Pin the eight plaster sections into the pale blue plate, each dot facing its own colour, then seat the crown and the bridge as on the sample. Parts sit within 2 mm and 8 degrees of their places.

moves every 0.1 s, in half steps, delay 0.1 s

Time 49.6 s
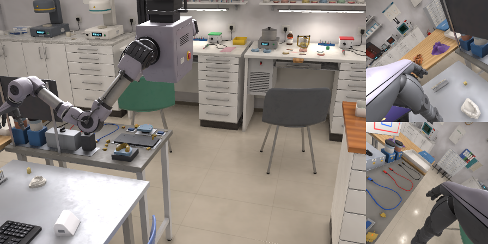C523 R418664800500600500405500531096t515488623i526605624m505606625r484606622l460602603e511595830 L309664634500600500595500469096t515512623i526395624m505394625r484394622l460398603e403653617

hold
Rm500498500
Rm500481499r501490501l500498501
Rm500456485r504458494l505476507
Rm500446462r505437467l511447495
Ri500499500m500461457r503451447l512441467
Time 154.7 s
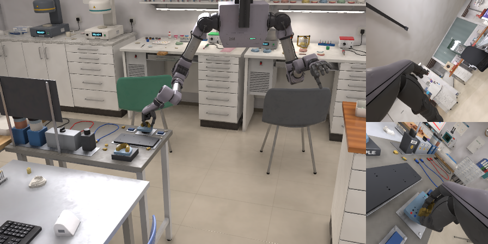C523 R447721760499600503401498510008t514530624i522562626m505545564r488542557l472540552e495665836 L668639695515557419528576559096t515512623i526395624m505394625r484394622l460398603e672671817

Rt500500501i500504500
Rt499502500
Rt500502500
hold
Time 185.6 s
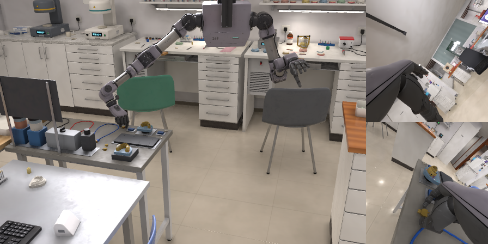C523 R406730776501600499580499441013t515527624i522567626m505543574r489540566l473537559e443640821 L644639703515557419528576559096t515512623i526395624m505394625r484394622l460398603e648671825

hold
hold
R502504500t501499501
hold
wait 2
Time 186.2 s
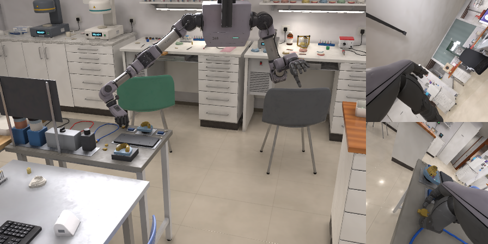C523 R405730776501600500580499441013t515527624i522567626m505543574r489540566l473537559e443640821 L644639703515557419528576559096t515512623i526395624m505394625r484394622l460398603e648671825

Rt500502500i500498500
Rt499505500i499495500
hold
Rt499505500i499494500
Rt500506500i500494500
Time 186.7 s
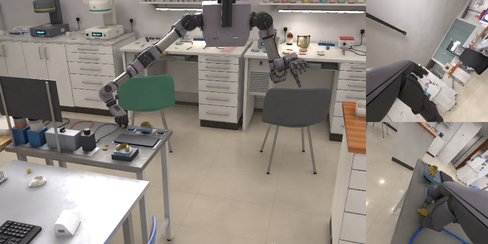C523 R405730777500600500580500441009t515529625i522563626m505543574r489540566l473537559e443640821 L644639703515557419528576559096t515512623i526395624m505394625r484394622l460398603e648671825

Rt500507500i500494500
Rt500508499
Rt500507498i500495498
Rt500510496i499492496m500500497r500500497l500500498
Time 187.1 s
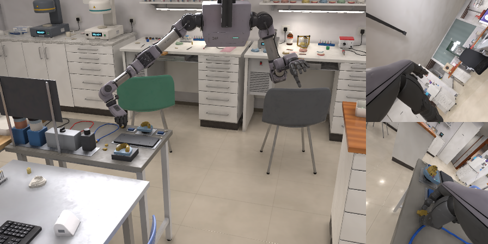C523 R405730777500600500580500441006t516530626i521559626m505543574r489540566l473537559e443640821 L644639703515557419528576559096t515512623i526395624m505394625r484394622l460398603e648671825

hold
Rt500512497i499492498m500500497r500500497l500500497
R504498500t501511498m500500497r500500497
R504492500m500500497l500500498
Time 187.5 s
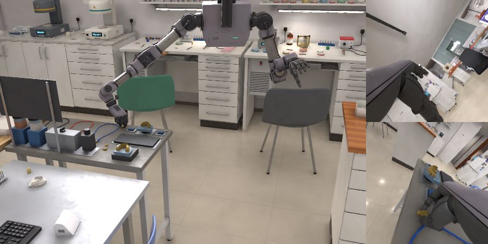C523 R405730777500600500580500441005t514531624i521558625m505543571r489540563l473537557e443640821 L644639703515557419528576559096t515512623i526395624m505394625r484394622l460398603e648671825

R502486500i499491497m500500497r500500497l500500498
R500482500
R500486500t503509498m500500497r500501498l500501498
hold
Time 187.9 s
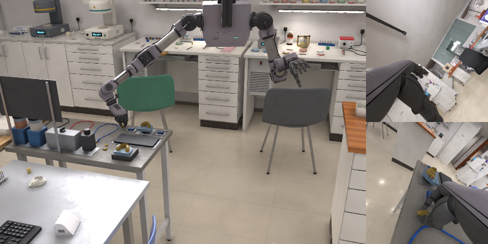C523 R406728776501600500580500441004t514532625i521558626m505543567r489540559l473537555e441639826 L644639703515557419528576559096t515512623i526395624m505394625r484394622l460398603e648671825

hold
Rm500501499r500501499l500501499
hold
hold
R500500498
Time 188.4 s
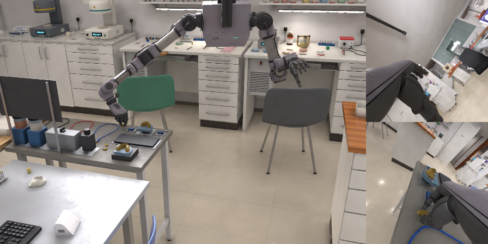C523 R406727777501600500580499441004t514532625i521558626m505544564r488542558l473539552e441639827 L644639703515557419528576559096t515512623i526395624m505394625r484394622l460398603e648671825

hold
hold
hold
R502486496506502501500
R505470495514504502500
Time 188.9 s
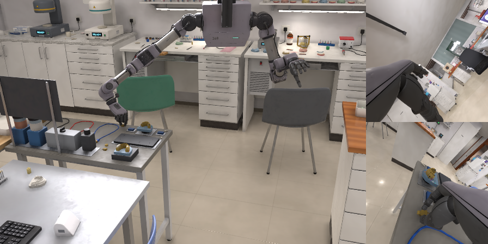C523 R406727776501600500580499441004t514532625i521558626m505544564r488542558l473539552e441639827 L644639703515557419528576559096t515512623i526395624m505394625r484394622l460398603e648671825

R509454491522508503500
R518448488528514503500
R524450485532518506500
R532454482531518508500
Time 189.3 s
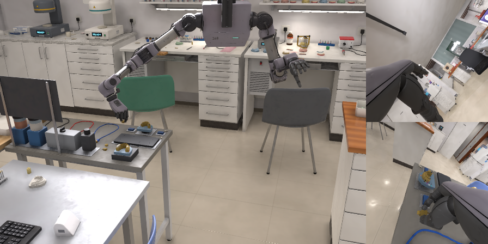C523 R407720775499599511578507438004t514532625i521558626m505544564r488542558l473539552e438636834 L644639703515557419528576559096t515512623i526395624m505394625r484394622l460398603e648671825

R543466477529520510500
R550478474527524513500
R556492471524528515500
R556498471520528517500
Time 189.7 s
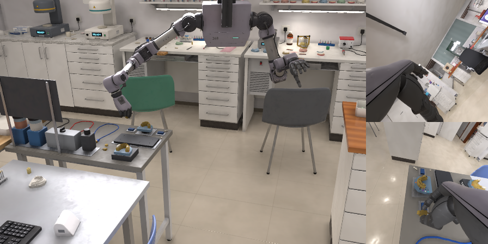C523 R414712772496595532568526431004t515532625i521558626m505544564r488542558l473539552e438635837 L644639703515557419528576559096t515512623i526395624m505394625r484394622l460398603e648671825

R558502473516528518500
R556502475512530520500t503510497i499490496
R556502475507532521500
R553500476503532521500
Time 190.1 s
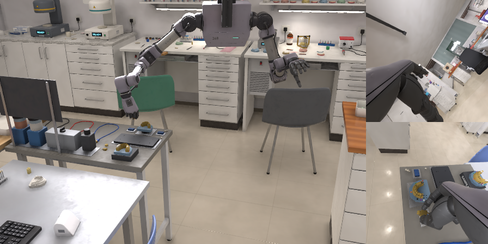C523 R427711766492588547546545423004t515532625i521558626m505544564r488542558l473539552e443643836 L644639703515557419528576559096t515512623i526395624m505394625r484394622l460398603e648671825

R551500478500532518500
R551500480496534518500
R549500480492534517500
R547500482488534517500
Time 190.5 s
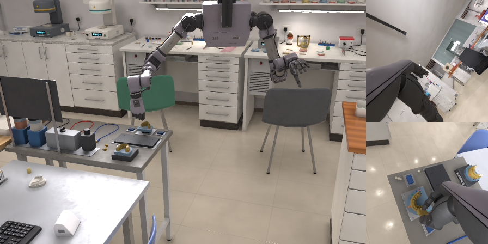C523 R438711762492587549520550415005t515532625i521558626m505544564r488542558l473539552e451652837 L644639703515557419528576559096t515512623i526395624m505394625r484394622l460398603e648671825

R544500483486532514500
R546498484484532512500
R546498484483532510500
R546500484479532509500
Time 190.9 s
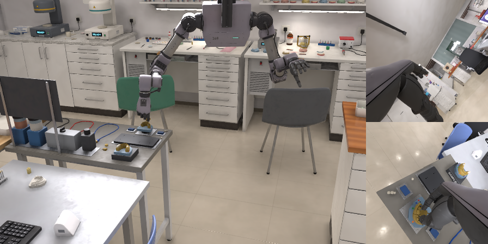C523 R447711758494590542494542409005t515532625i521558626m505544564r488542558l473539552e461659840 L644639703515557419528576559096t515512623i526395624m505394625r484394622l460398603e648671825

R544504485479532507500
R542506487479530505500
R538516487477530505500
R535526490475530505500
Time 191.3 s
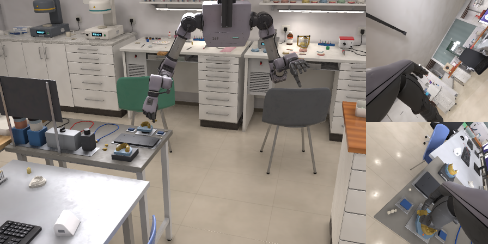C523 R456711754497596529471527408005t515532625i521558626m505544564r488542558l473539552e473666843 L644639703515557419528576559096t515512623i526395624m505394625r484394622l460398603e648671825

R529536494475530503500
R523542497474528501500
R516542498476524501500
R514540500478522501500
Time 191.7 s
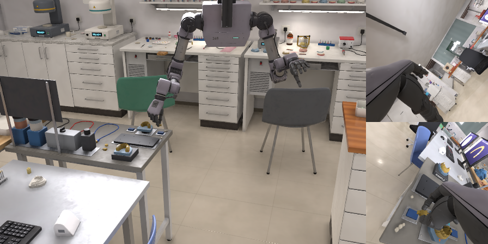C523 R462717752499599515454513412005t515531625i521558626m505544564r488542558l473539552e486671848 L644639703515557419528576559096t515512623i526395624m505394625r484394622l460398603e648671825

R510532499484516500500
R504524500490510501500
R500518500
R500516500498502500500
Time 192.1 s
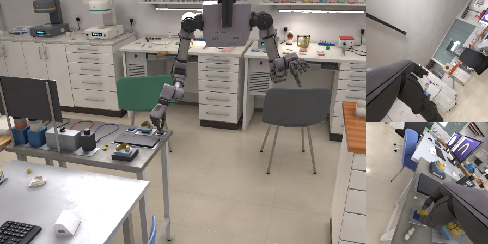C523 R464724751500600501442501419005t515531625i521558626m505544564r488542558l473539552e493672851 L644639703515557419528576559096t515512623i526395624m505394625r484394622l460398603e648671825

R500510500
Rt502508499i499493498
Rt501503499i500498499
Rt500500499i500501500
Rt500499500
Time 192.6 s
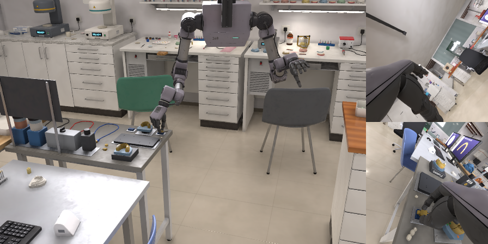C523 R464726751500600500441500419005t515531625i521558626m505544564r488542558l473539552e493672851 L644639703515557419528576559096t515512623i526395624m505394625r484394622l460398603e648671825

Ri500501500
Rt500499500
Rt500497500i500503500
Rt500495500i501507500m500499503r500499502l500499502
Rm500500506r500499505l500499504
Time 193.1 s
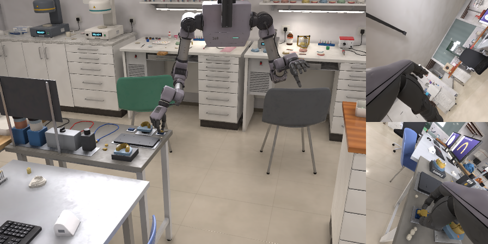C523 R464727751500600500441500419010t515528625i522562626m505544564r488542558l473539553e493672851 L644639703515557419528576559096t515512623i526395624m505394625r484394622l460398603e648671825

Rt500499500m500499507r500499506l500499505
Rm500500506r500499505l500499504
Rt500501499r500499503l500500503
Rm500500502
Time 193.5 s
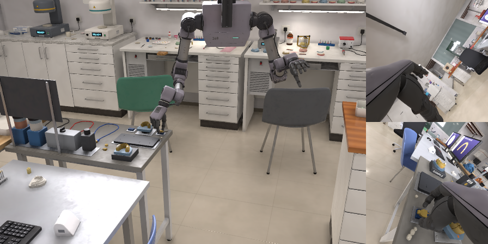C523 R464727751500600500441500419015t515526625i522567626m505543573r489540564l473537558e493672851 L644639703515557419528576559096t515512623i526395624m505394625r484394622l460398603e648671825

Rr500500501l500500501
Rm500500501
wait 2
R500486500
R500472500
R500464500
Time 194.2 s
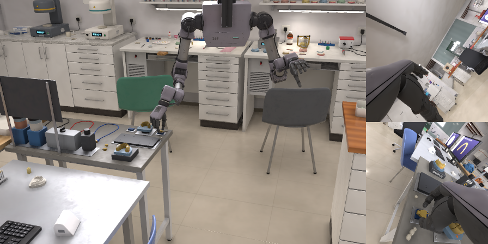C523 R465725751500600500441500419014t515526624i522567626m505543574r489540566l473538559e493672852 L644639703515557419528576559096t515512623i526395624m505394625r484394622l460398603e648671825

R500464500
R500476500
hold
hold
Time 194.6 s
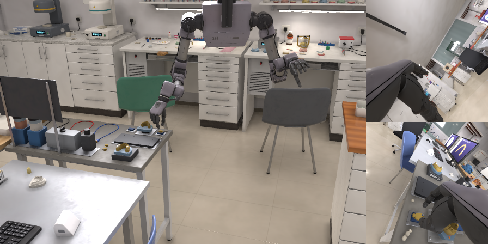C523 R464719751500600500441500419014t515526624i522567626m505543574r489540566l473538559e492672852 L644639703515557419528576559096t515512623i526395624m505394625r484394622l460398603e648671825

B500500501
B496498510
B488495527
B480491546
B475489559
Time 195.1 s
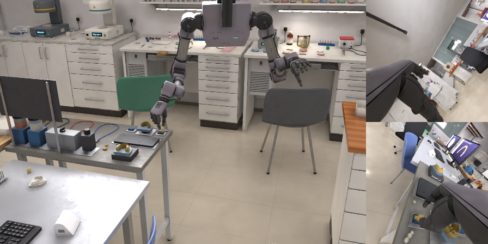C523 R466719750500600500443500418014t515526624i522567626m505543574r489540566l473538559e491672851 L646638705517557420527576559096t515512623i526395624m505394625r484394622l460398603e648671829

B473488563
B474488561
B478490550
B485493534
